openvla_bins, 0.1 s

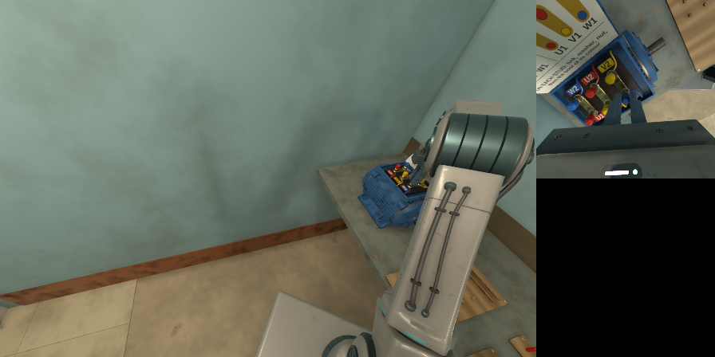R 507 4 723, 0 69 73, -28 70 -66, 13. Base. Camera 750, 0 -69 -73

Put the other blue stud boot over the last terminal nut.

128 128 128 128 128 128 0 128 128 128
